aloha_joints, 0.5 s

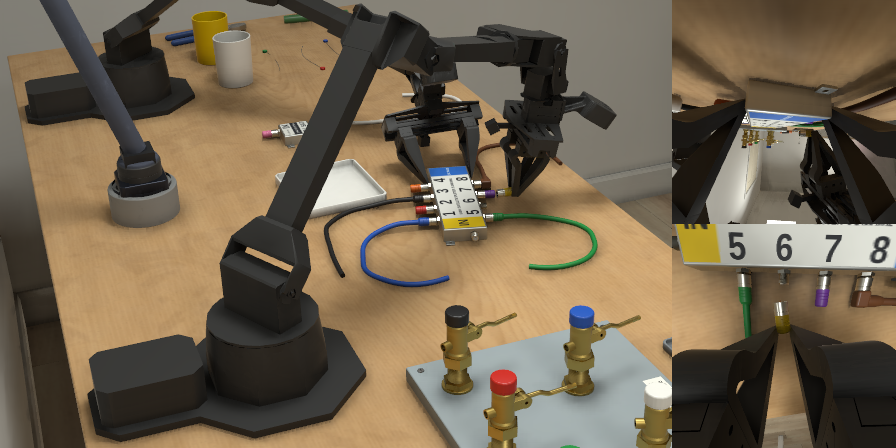R joints 29 41 64 6 83 38, 495 -211 35, -16 2 -99, 19 98 -1, 10. L joints 47 55 55 54 44 -78, 438 -97 18, -4 -78 -63, 100 -5 0, 66. Camera -152 -1491 731, 25 85 -46, 95 -31 -5
[0.815, 0.966, 0.957, 0.941, 0.762, -1.360, 1.00, 0.498, 0.722, 1.110, 0.098, 1.444, 0.668, 0.16]

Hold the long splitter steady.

[0.814, 0.965, 0.963, 0.950, 0.757, -1.377, 0.97, 0.487, 0.737, 1.111, 0.113, 1.428, 0.730, 0.09]
